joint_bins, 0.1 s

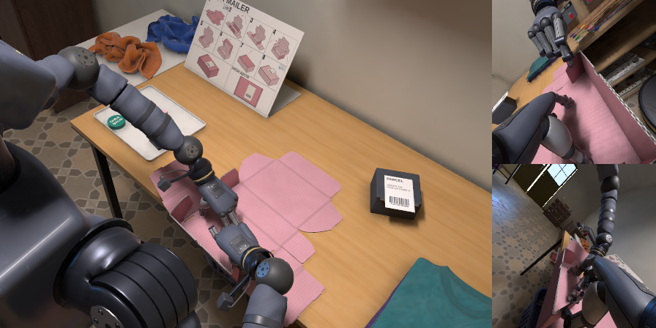R joints -13 28 -7 120 73 -60 -68, 377 -122 863, 28 32 -90, 22 90 39, 44, tips 13 5 118, 15 85 118, 6 44 74, -10 40 66, -22 39 60. L joints 81 13 -128 79 -38 21 107, 464 -35 795, 1 -4 -100, 11 99 -4, 96, tips 15 13 123, 24 -106 124, 7 -105 126, -10 -40 66, -21 -39 59. Torso joints 752. Base. Camera -72 -449 1752, 58 37 -73, 57 -82 4

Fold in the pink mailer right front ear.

126 125 124 129 122 131 128 108 128 128 128 128 128 128 128 128 128 128 128 128 128 128 128 128 128 128 128 128 128 128 255 128 128 128 128 128 128 128 128 127 128 128 128 128 128 128 128 128 128 128
